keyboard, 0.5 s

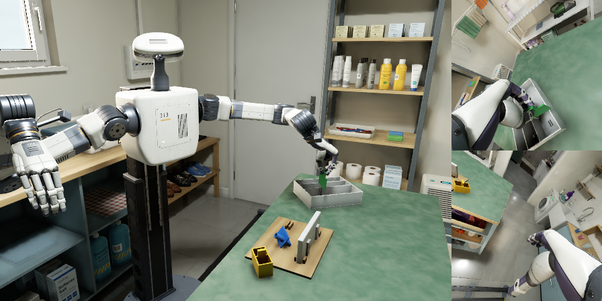R -402 329 691, 0 100 0, 70 0 -72, 96, tips 15 -12 123, 21 106 124, 4 106 125, -13 107 122, -28 104 102. L 376 449 1185, -3 99 10, -99 -2 -14, 4, tips 15 -36 124, 24 -54 125, 7 -55 125, -10 -42 56, -21 -41 51. Base. Camera 600, 0 30 96, 100 0 0

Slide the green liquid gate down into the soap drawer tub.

L> d17 f19 w19 i1 q4 x4 little 0 -1 -1
